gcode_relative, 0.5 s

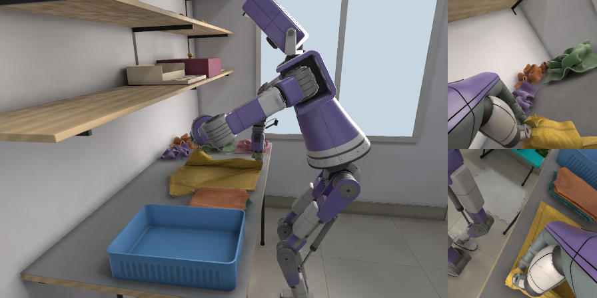R 213 -118 60, -3 -27 -96, 9 96 -27, 0, tips 16 39 123, 17 54 124, 7 45 63, -10 43 56. L 518 -106 120, 17 -30 -94, -49 80 -34, 0, tips 15 -39 123, 16 -54 124, 7 -45 63, -10 -43 56. Base. Camera 112 1211 569, 20 -93 -32, -98 -20 -3

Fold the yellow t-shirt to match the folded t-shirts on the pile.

T1 G91 G1 X0.9 Y23.5 Z-9.8 A-5.1 B0.1 C-0.1 S0.0
T2 G91 G1 X0.8 Y60.5 Z-26.7 A-4.4 B-2.6 C-3.6 S0.0
